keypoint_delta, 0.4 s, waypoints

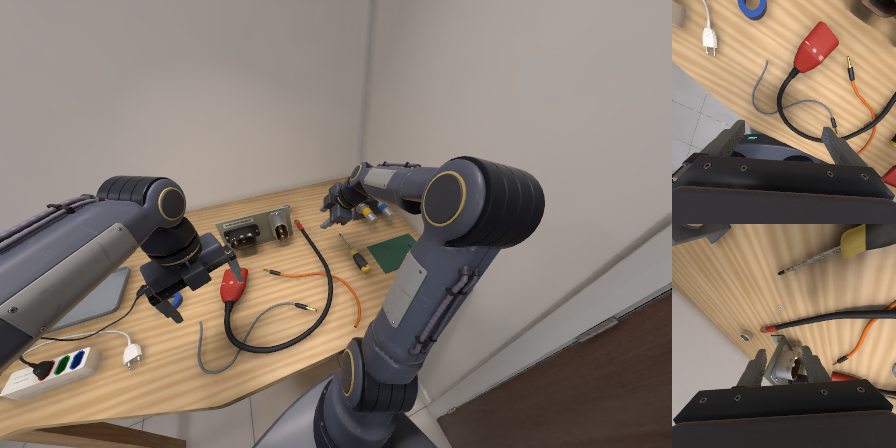R -38 460 546, -52 79 32, 4 40 -92, 50. L -249 398 236, 0 100 0, 70 0 72, 110. Camera 593, 0 67 75, 100 0 0

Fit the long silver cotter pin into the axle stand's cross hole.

R499543528507492513451462514 L500501499500499501500499501
